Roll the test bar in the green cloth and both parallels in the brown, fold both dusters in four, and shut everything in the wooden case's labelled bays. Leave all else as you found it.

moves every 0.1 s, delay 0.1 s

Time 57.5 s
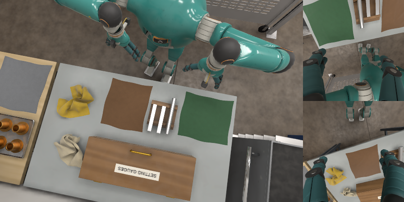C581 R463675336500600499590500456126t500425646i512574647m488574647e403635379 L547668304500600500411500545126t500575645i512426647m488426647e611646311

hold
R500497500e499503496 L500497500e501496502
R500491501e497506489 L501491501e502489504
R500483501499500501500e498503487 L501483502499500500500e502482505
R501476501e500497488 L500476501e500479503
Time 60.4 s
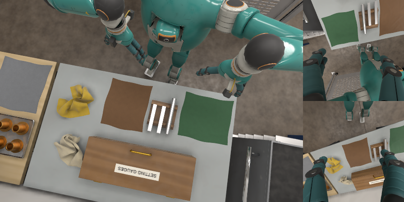C581 R469648322500600499590500456126t500425646i512574647m488574647e414625361 L554641290500600500411500545126t500575645i512426647m488426647e618618303

B527536500
L500500499 B526536500
B525534500
R500499501 B523531499
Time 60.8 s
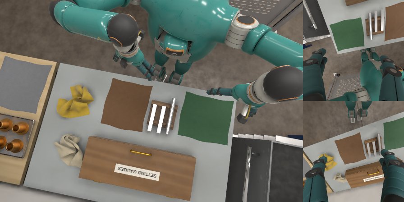C581 R479648303500600500590500456126t500425646i512574647m488574647e423625344 L564641271500600500411500545126t500575645i512426647m488426647e627618286

B521527499
B518523500
B514518500
B509513500
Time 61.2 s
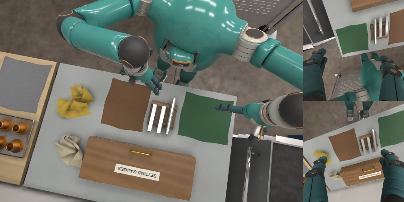C581 R485648290500600500590500456126t500425646i512574647m488574647e430624330 L570641258500600500411500545126t500575645i512426647m488426647e633618272

B505507500
hold
hold
hold
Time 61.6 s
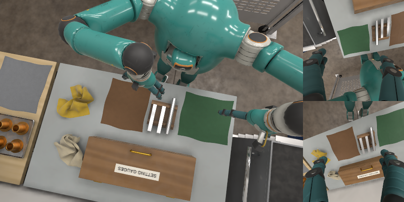C581 R487648288500600500590500455126t500425646i512574647m488574647e432624326 L571641255500600500411500545126t500575645i512426647m488426647e635618268

hold
hold
hold
hold
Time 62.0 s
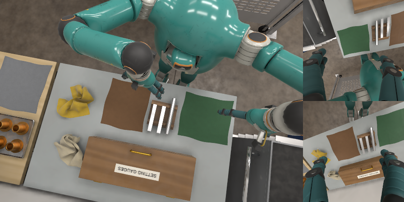C581 R486648288500600499590500455126t500425646i512574647m488574647e432624327 L571641255500600500411500545126t500575645i512426647m488426647e635618268

R500500500t500501500i500499500m500499500 L499500500t500499500i500501500m500501500
R500502495499503500500t500509500i500491500m500491500 L498500497499497501500t500491500i500509500m500509500
R500505490499506500500t500512500i500488500m500488500e500496502 L497501493498493501500t500488500i500512500m500512500
R500508484498509499500t500511500i500489500m500489500e501492504 L495502488497489502500t500489500i500511500m500511500
R500510480497512499500t500508499i500490499m500490499e501491504 L492502486497486503500t500492500i500511500m500511500
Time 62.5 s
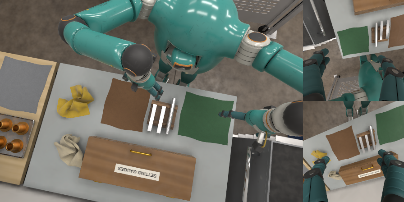C581 R486649286500600499588499452115t500433646i512565647m488565647e432624327 L570641254499600499409499541116t500567646i512434647m488434647e635618268

R499511478497513499500t500506500i500489500m500489500e502491503 L491502485496484503500t500493500i500511500m500511500
R499513478497513499500t500506500i500489500m500489500e503493501 L491504484496484503500t500494500i500511500m500511500
R499511478496513499500t500506500i500488500m500488500e504491502 L491503484496484504500t500494500i500511500m500511500
R500512479496513499500t500507500i500489500m500489500 L491504484496484504500t500494500i500511500m500511500
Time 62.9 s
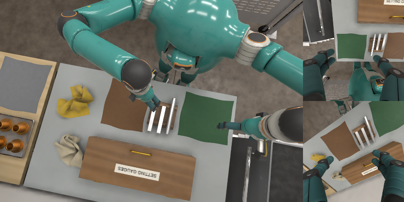C581 R486654276501600495577496436093t500442646i512552647m488552647e433620327 L566642247496600493402497519093t500557646i512448647m488448647e633618267

R500513479497513499500t500508500i500489500m500489500 L490505484496484503500t500493500i500511500m500511500
R499513479497513499500t500509500i500488500m500488500 L490505484496484503500t500492500i500511500m500511500
R499513480496513499500t500509500i500488500m500488500 L490506484496484503500t500491500i500505500m500505500
R500513480496513499500t500509500i500489500m500489500 L490506485496485503500t500491500i500505500m500505500
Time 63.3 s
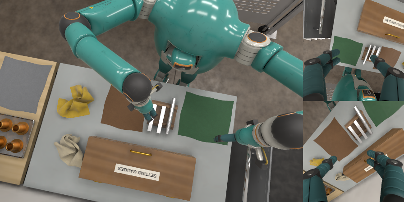C581 R486659267500600490563492423070t500451646i512539647m488539647e435621325 L562644240493599486400492495072t500549646i512461647m488461647e631618265

R500513480497513499500t500508500i500495500m500495500 L489506485495485504500t500491500i500504500m500504500
R499513481497513500500t500511500i500496500m500496500 L489506485495484504500t500490500
R499513481496513500500t500512500 L490506485496484503500t500494499i500507499m500507499
R499514481496513499500t500506499i500493499m500493499 L490506484496484503500i500501500m500501500
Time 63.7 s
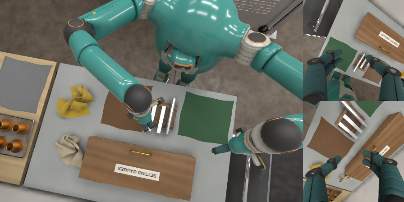C581 R485665258499599485547488413050t500462646i512530647m488530647e437623322 L557646234492597478405486473056t500538646i512466647m488466647e628618263

R500514481497513499500t500503500i500499500m500499500 L489507484496484503500t500498500
R499514482497513499500t500502500 L488507484496485504500t500499500
R499515482496512499500 L488507484496485505500e493498497
R499515483496510499500 L489508485496485506500
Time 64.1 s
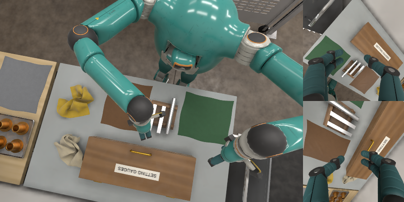C581 R485671250497598481529483406040t500469646i512527647m488527647e440626319 L553649226493596472414480452050t500534646i512467647m488467647e624618261

R500514483497509498500 L489508485496486507500
R499515483497509498500 L489509484495486508500
R499516483496508498500 L488509484495486508500
R499516483496508498500 L488510485496487508500
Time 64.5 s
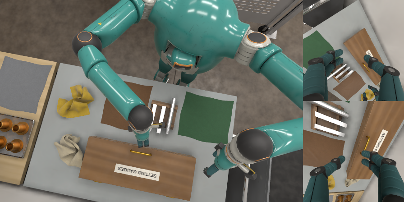C581 R484677243496597477514478403040t500471646i512527647m488527647e442630316 L548653219491593464429469436050t500534645i512467647m488467647e622619260

R499516484497508498500 L488511485496487508500
R499516484497508498500 L488512485495486508500
R499516484497509499500 L487513485495486508500
R499517484496509499500 L487512485496486508500
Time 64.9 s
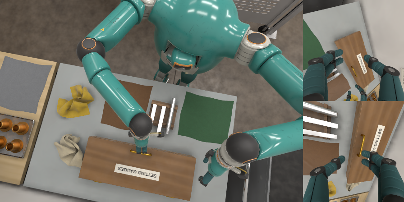C581 R484684235496596473502473404039t500471646i512527647m488527647e443634313 L542657213489589456448457426050t500534645i512467647m488467647e619621257

R499517485496508498500 L487513485496486508500
R499517486497508498500 L487513485495487508500
R499516488497507498500 L488512487496489507500
R499513490497506499500 L490510489497490506500
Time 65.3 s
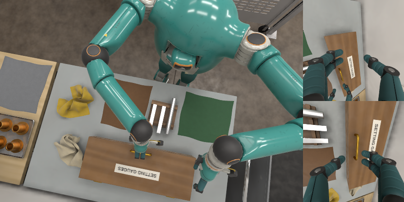C581 R483692229494595469489469406039t500471646i512527647m488527647e446639310 L536663206488585448470447420050t500534645i512467647m488467647e615623255

R500509492498504499500 L492507492497492504500
R500506495499503499500 L495505494498495503500
hold
R500501499
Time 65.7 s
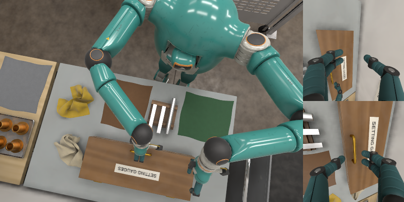C581 R483696225494594467482466408039t500471646i512527647m488527647e447642309 L533666202489582444483443420050t500534645i512467647m488467647e611625253

L500500500500500500500
L500500500
R500501500t500505500i500495500m500495500
R500503499
R500506498t500505500i500495500m500495500
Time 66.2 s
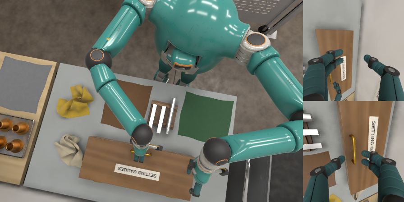C581 R483696225494594467482466408039t500471646i512527647m488527647e447642309 L533666202489582444484443420050t500534645i512467647m488467647e611625253

R500510496t500506499i500495499m500495499
R499512495t500501500i500499500m500499500
R499513495t500501500
R499514495t500499500
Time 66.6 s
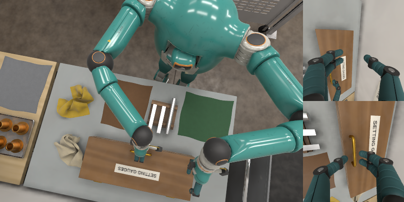C581 R483700223494594467482466408026t500478645i512521646m488521646e448644308 L533666202489582444484443420050t500534645i512467647m488467647e611625253

R499515495
R499514494
R499512495
R499510496
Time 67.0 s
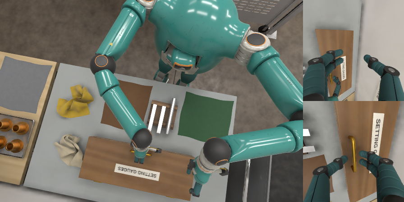C581 R482706221493594467482466408027t500477645i512522647m488522647e450648306 L533666202489582444484443420050t500534645i512467647m488467647e611625253

R500507497499500500500
R500505498
hold
hold
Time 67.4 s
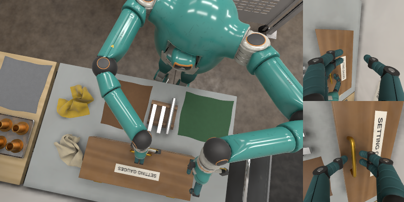C581 R482710220493594466482466408027t500477645i512522647m488522647e451650306 L533666202489582444484443420050t500534645i512467647m488467647e611625253

hold
Rt500505500i500495500m500495500
R499499500
Ri500495500m500495500
Rt500505500i500494500m500494500
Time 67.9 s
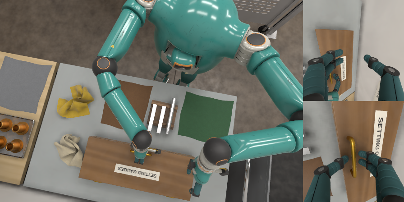C581 R482710220493594466482465408021t500481645i512519647m488519647e451650306 L533666202489582444484443420050t500534645i512467647m488467647e611625253

Ri500495500m500495500
Rt500504500i500494500m500494500
Rt500505500i500494500m500494500
Ri500494500m500494500
